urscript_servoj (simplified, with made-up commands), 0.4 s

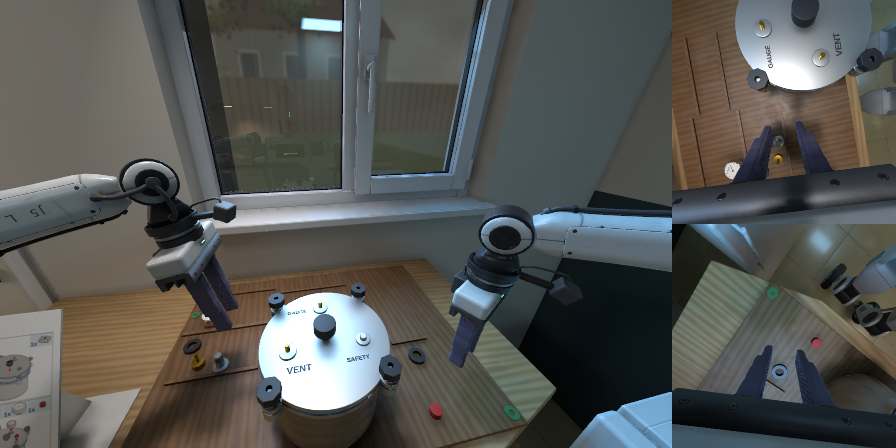R joints 118 55 -119 109 104 -80 13, 436 -275 116, 0 1 -100, -57 82 1, 38. L joints 105 43 -92 92 -72 88 -36, 494 171 189, 1 -21 -98, -100 -8 0, 38. Torso joints 361. Base. Camera 162 -8 514, 91 -7 -41, -8 -100 0
right: servoj([2.0669, 0.9637, -2.0697, 1.8938, 1.8134, -1.4033, 0.2326])
right: rq_move(179)
left: servoj([1.8284, 0.7499, -1.6015, 1.5987, -1.2485, 1.5400, -0.6240])
left: rq_move(179)
set_torso([0.361])
set_base([0.000, 0.000, 0.0000])

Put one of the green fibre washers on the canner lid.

right: servoj([2.0166, 1.2538, -2.1360, 2.0201, 1.6373, -1.3844, -0.3179])
left: servoj([1.8303, 0.8176, -1.6664, 1.5518, -1.3483, 1.3857, -0.1723])
set_base([0.000, 0.000, 0.0001])
